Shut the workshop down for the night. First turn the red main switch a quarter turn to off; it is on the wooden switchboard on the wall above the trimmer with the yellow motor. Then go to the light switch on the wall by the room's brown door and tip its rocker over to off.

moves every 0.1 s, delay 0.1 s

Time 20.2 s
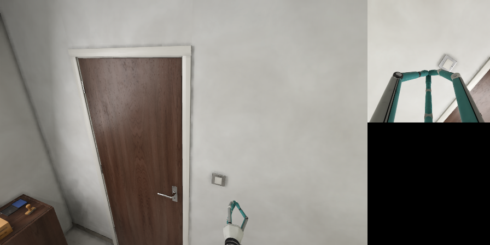C521 R566676409532500595405503532000t500493699i505502700m495502700e617651290

B501513518
B501507510
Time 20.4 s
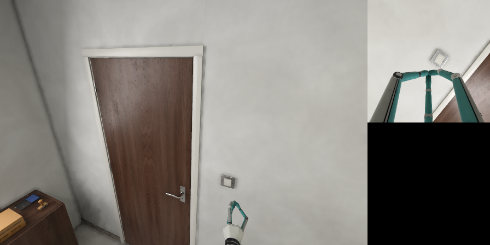C521 R566676409532500595405503532000t500493699i505502700m495502700e616651292

hold
hold
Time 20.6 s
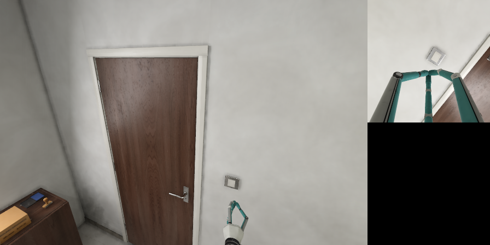C521 R566676409532500595405503532000t500493699i505502700m495502700e616651292

hold
hold
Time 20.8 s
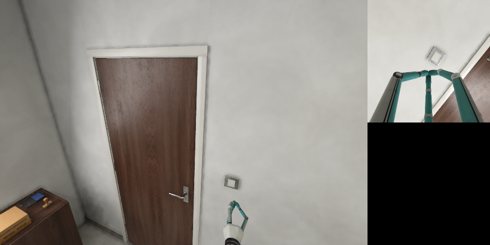C521 R566676409532500595405503532000t500493699i505502700m495502700e615651292

hold
hold
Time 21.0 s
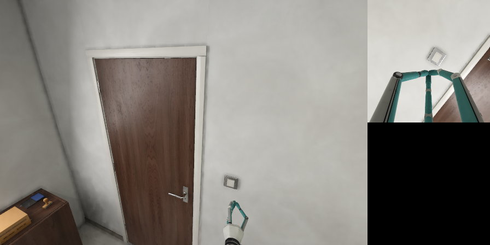C521 R565676409532500595405503532000t500493699i505502700m495502700e614651293

R496501510
R497504522
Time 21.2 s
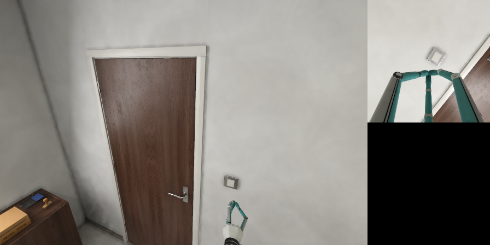C521 R565676409532500595405503532000t500493699i505502700m495502700e614651293

R498508540e484508516
R499510552e477509521
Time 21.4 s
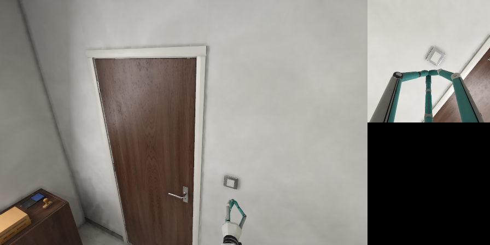C521 R564677414532500595405503532000t500493699i505502700m495502700e612651295

R501509560e474512523
R505508562e474514522
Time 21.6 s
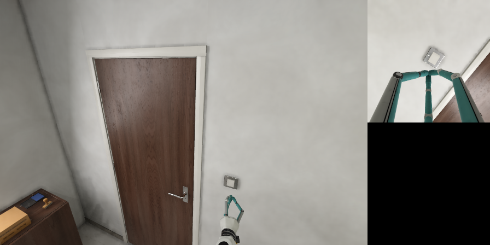C521 R565679423533500595406503533000t500493699i505502700m495502700e608653298

R510506562e473514521
R514504560e474515519
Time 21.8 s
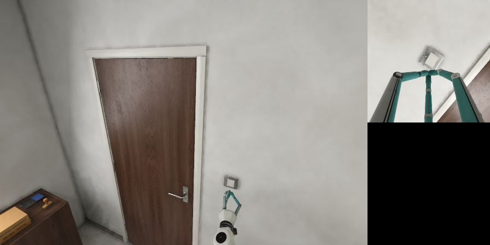C521 R566681434533500594406503533000t500493699i505502700m495502700e604655302

R515502552e477514516
R515500543e480512513
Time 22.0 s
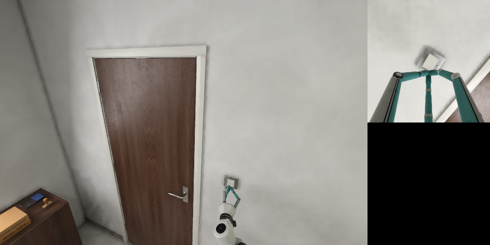C521 R568681444533500594406503533000t500493699i505502700m495502700e599657305

R512499531
R509499521
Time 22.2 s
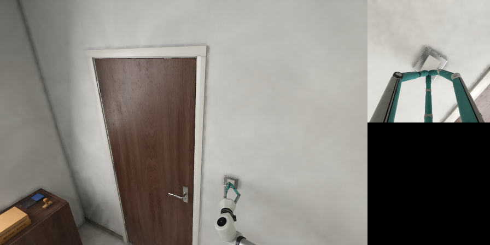C521 R571682452533500595406503533000t500493699i505502700m495502700e595659308

R506498514
R504498509
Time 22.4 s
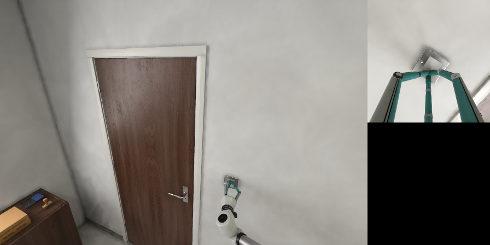C521 R573682456532500595405503532000t500493699i504501699m495502700e592661310

Rt500511496i486492494m514492493
Rt500526488i467481481m534481480
